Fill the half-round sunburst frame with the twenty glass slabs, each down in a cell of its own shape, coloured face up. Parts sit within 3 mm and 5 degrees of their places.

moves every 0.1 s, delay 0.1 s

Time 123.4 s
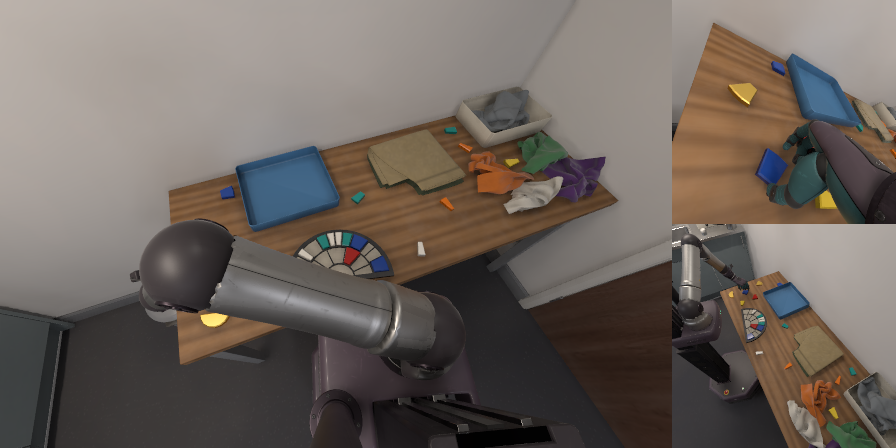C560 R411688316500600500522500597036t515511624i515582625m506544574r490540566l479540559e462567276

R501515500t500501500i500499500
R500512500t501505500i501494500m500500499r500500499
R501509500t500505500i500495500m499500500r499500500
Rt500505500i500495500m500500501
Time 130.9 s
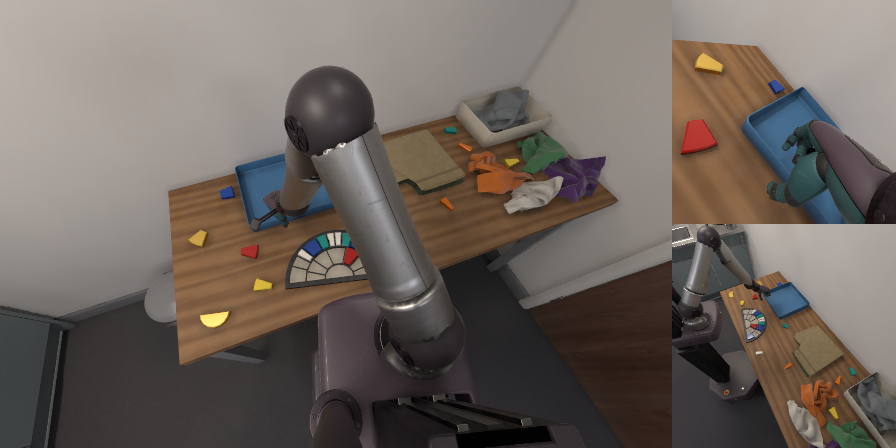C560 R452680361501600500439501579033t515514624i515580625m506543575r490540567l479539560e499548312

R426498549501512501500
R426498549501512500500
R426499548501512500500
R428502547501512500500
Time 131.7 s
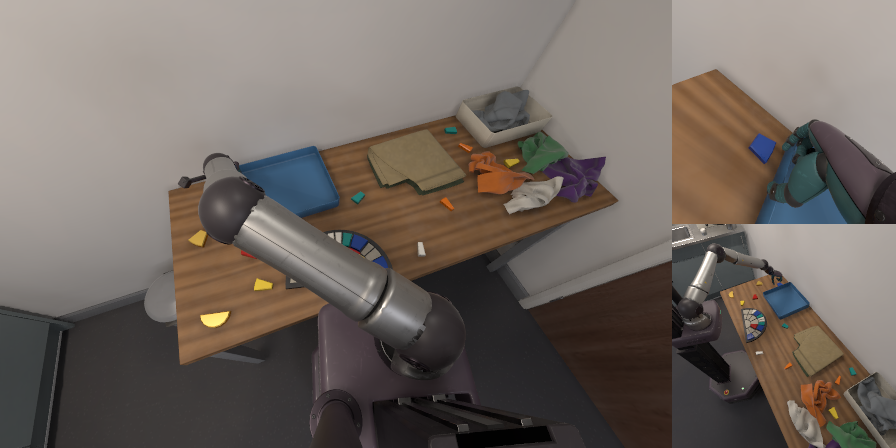C560 R408682391500600499460501592033t515514624i515580625m506543575r490540567l479539560e464581302

R480520513501504501500
R490514507
hold
hold
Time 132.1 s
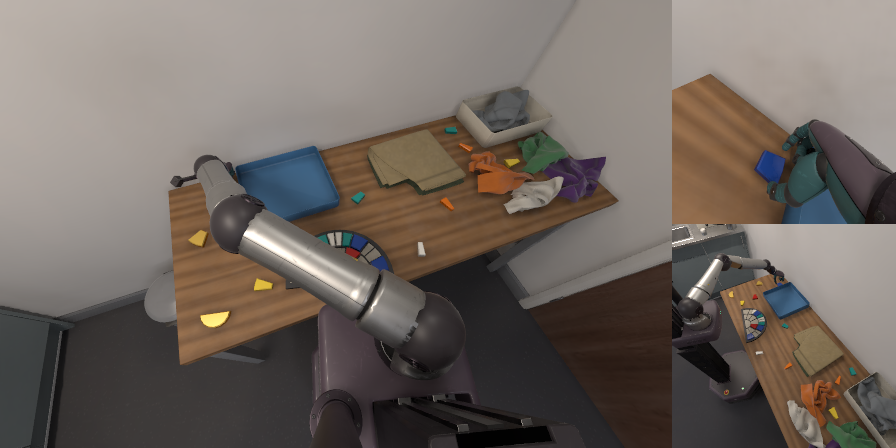C560 R401688395500600499464501593033t515514624i515580625m506543575r490540567l479539560e461596305

R501500500501500500500
R501499500
hold
hold
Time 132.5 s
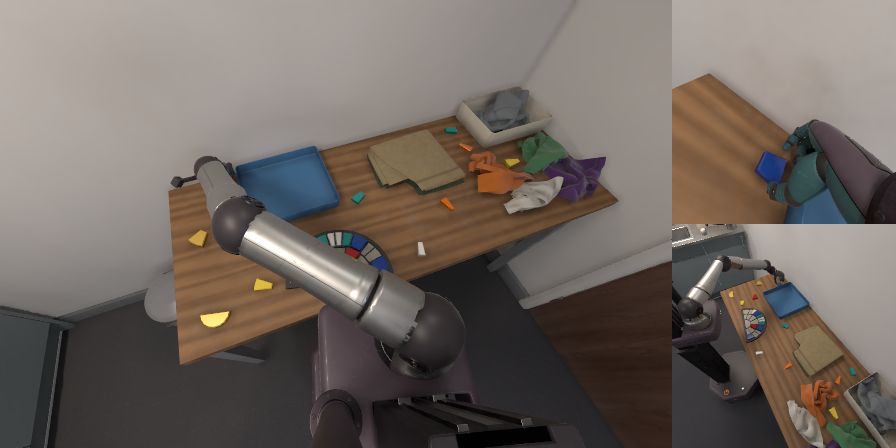C560 R401688395500600500464500593033t515514624i515580625m506543575r490540567l479539560e460598305

R501504499
R501509499
R501514499
R501515500t500501500i500499500
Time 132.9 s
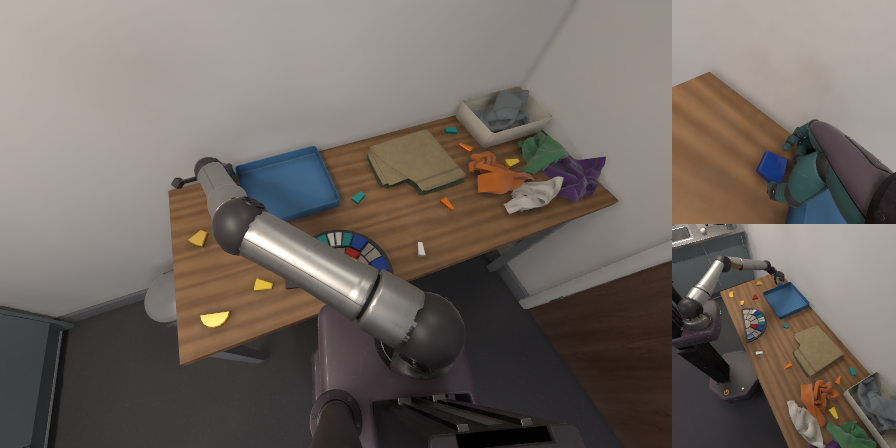C560 R401690395500600500464500593033t515514624i515580625m506543575r490540567l479539560e460599305

R501512500t500506500i500495500m500500499r500500499
R501508499t500505500
Rt500505500i500495500
R501502499t500499500i500495500
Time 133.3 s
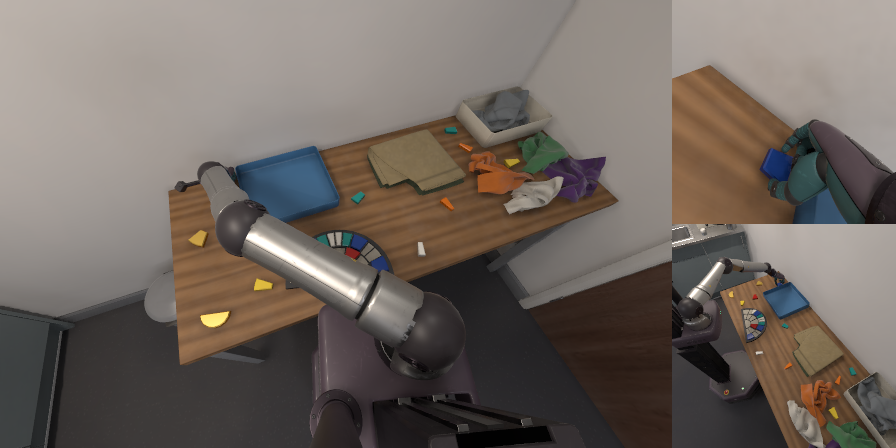C560 R401694396500600500464500593027t515518624i515576625m506543574r490540566l479539560e460602306

R501500499i500499500
Rt500505499i500496499
Rt501511498i501491498m500500497r500500497l500501498
Rt501515497i501487497l501500497
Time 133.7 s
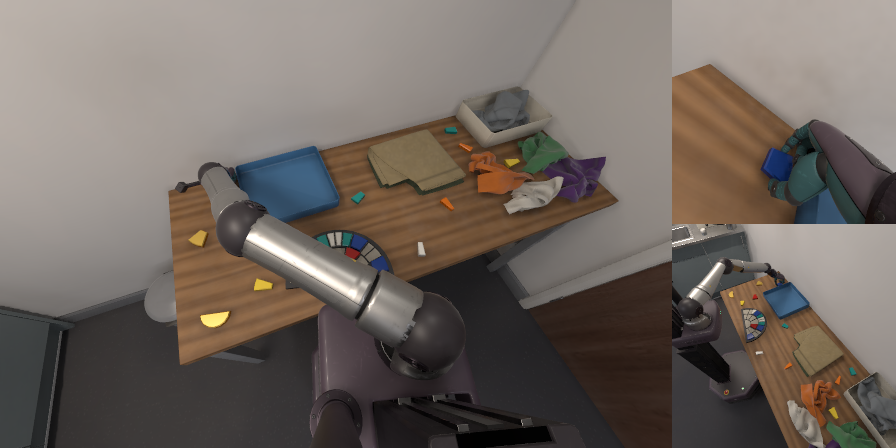C560 R401694396500600500464500593026t515518624i515574625m506543574r490540566l479539559e460603306

R501497499i501487498m500500497r500500497l501500497
R501495499t500514498i501486498m500500497r500500497l501501497
R501489499m500500497r500500497l501500497
R502482498500499500500m500500497r500500497l500500498
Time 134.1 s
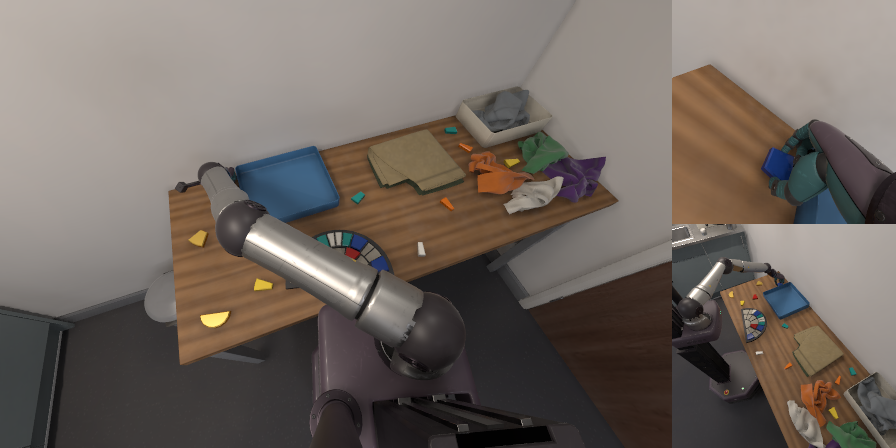C560 R401694396500600500464500593024t515520624i515573625m506544569r490540562l479540555e460602306

R507473493500494500500t501514498m500500497r500500497l500500498
R514467487500487500500
R521465479500480501500m500500497r500501498l500501498
R526469472500474501500
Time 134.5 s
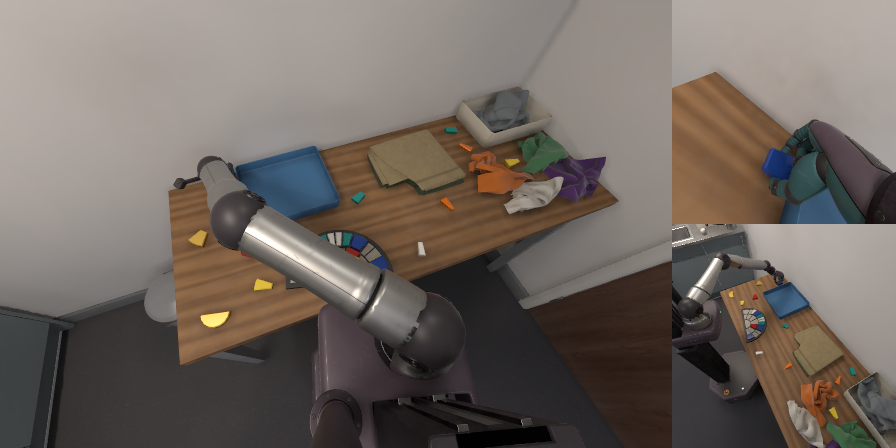C560 R403686394500600500457500590024t515520624i515573625m506544566r490540558l479540553e461594306

R530478466500469501500
R531487462500465501500i502486497m500501498r499501499l500501499
R533493459500462501500
R535495457500459501500
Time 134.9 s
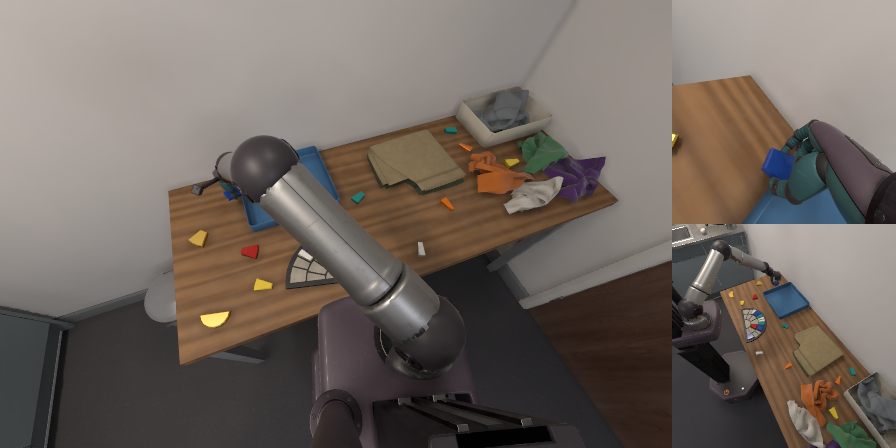C560 R412681384500600500430500572024t515520624i515573625m506544563r490541557l478541552e475572314

R537495455500456502500m500501500r500502499l500501499
R540494454499454502500
R541494453499453503500
R542494453499452503500
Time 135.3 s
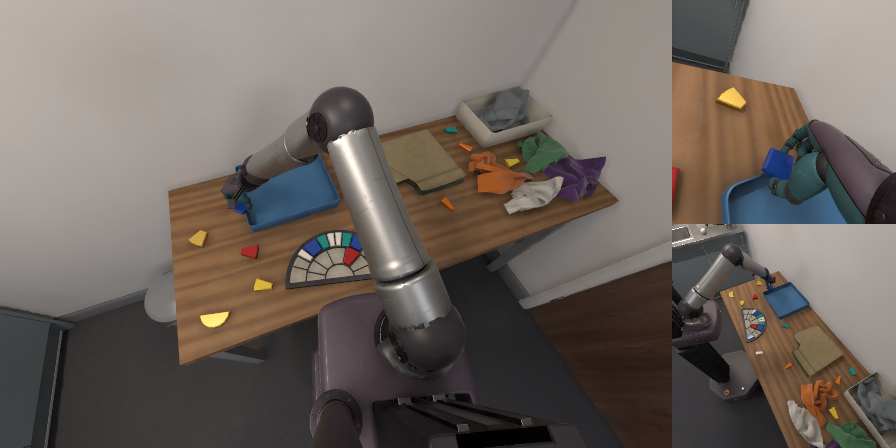C560 R424680370500600499406500533025t515519624i515573625m506545563r490543556l478542551e503566332

R543495452498452502500
R544497452498452502500
R545498452498452501500
R546500452498452501500
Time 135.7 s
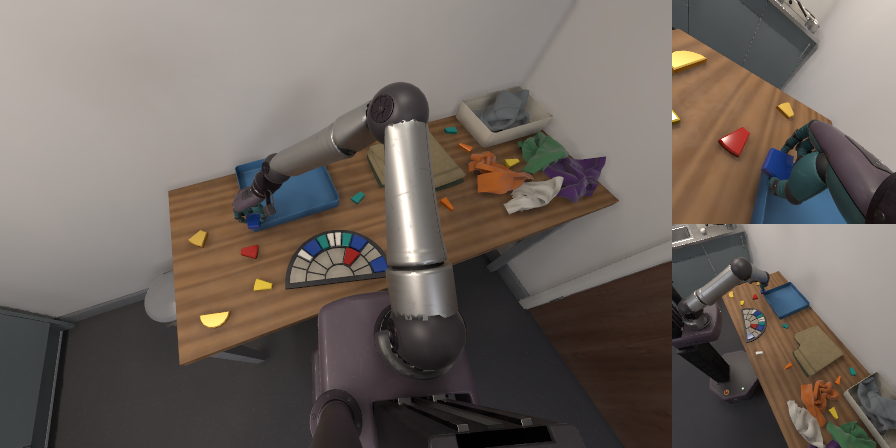C560 R436679355499600498402498482025t515519624i515573625m506545563r490543556l478542551e526571341

R546500452497452500500
R545501452497452500500
R545501452497452500500
R545503452497453499500
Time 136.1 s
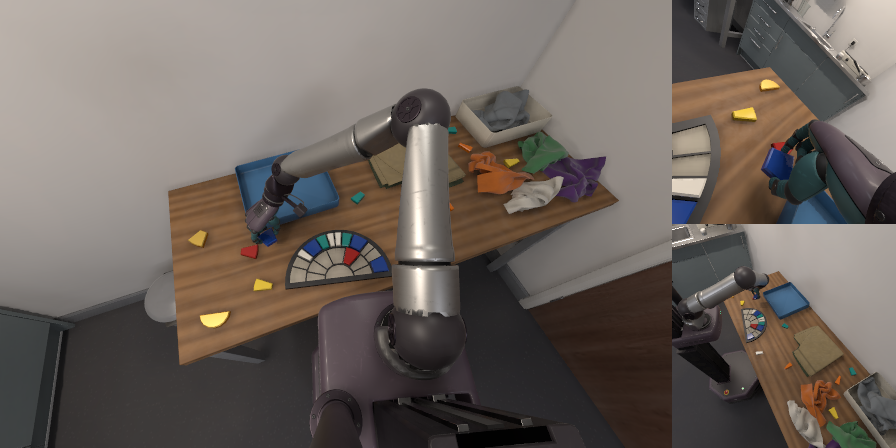C560 R449679340499600497424497436025t515519624i515573625m506545563r490543556l478542551e537575344

R545506453497454499500
R543510454498455498500
R539515459498460498500
R533519464498465498500
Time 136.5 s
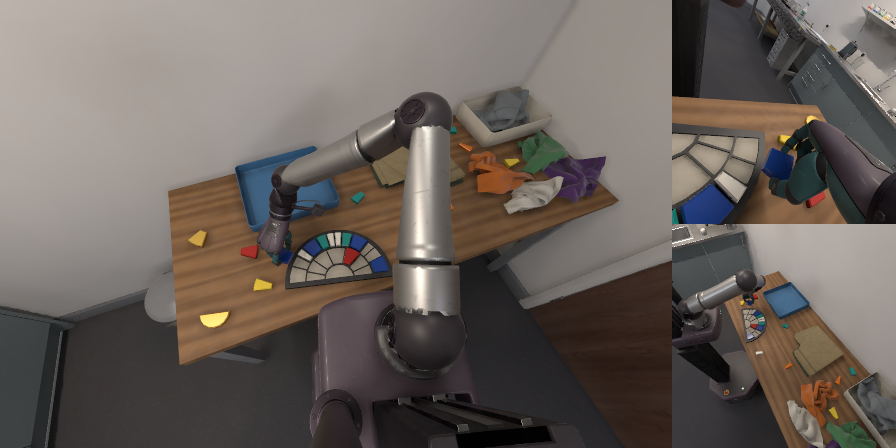C560 R462681325501600495464496407025t515519624i515573625m506545563r490543556l478542551e538577345

R525519473498474498500
R518516482499482499500
R511510489
hold
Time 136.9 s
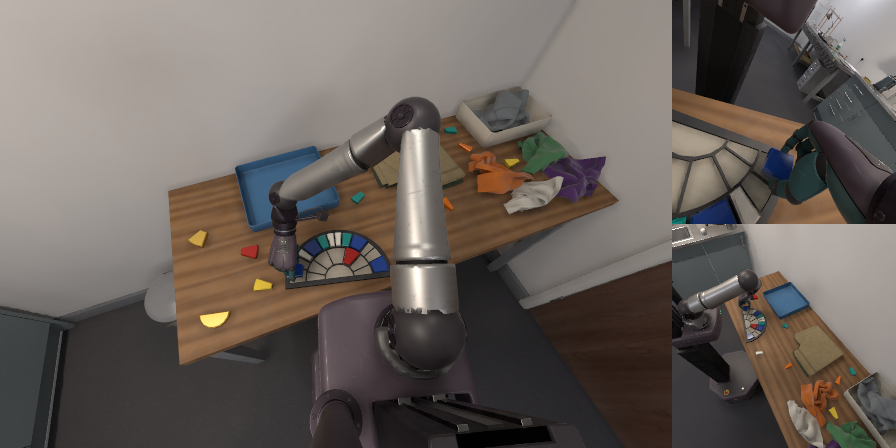C560 R470687317504600495491495401025t515519624i515573625m506545563r490543556l478542551e535580347

R503501497500498500500
hold
hold
hold
R501504499500501499500
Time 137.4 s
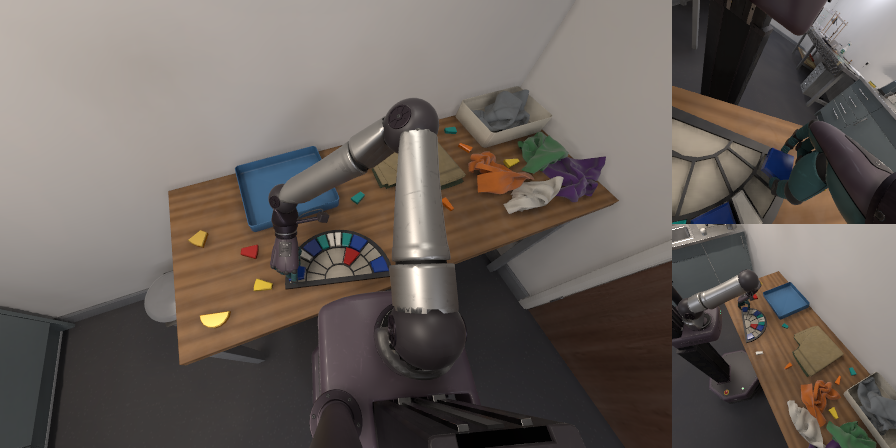C560 R471687316504600495494495400025t515519624i515573625m506545563r490543556l478542551e534581347

R501509499500502499500
R501511499
R501510499500502500500
R500506500
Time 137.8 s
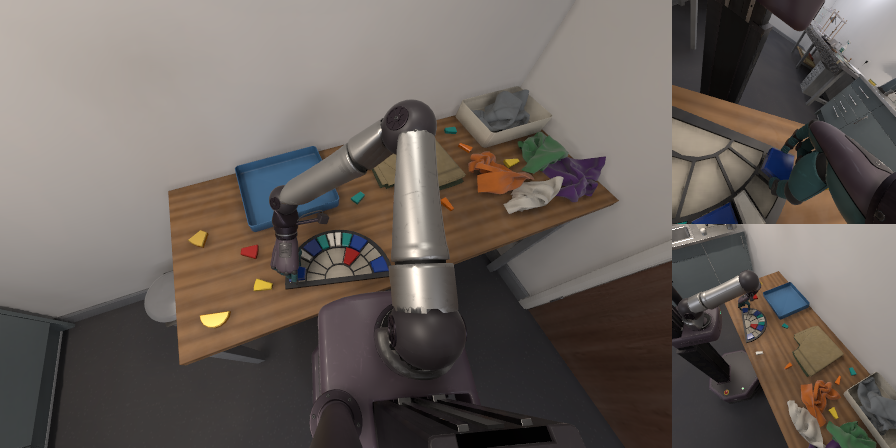C560 R471690316505600495492495400025t515519624i515573625m506545563r490543556l478542551e534583347

R500504501
R500503501503500503500
R501503500506500505500
R502502499
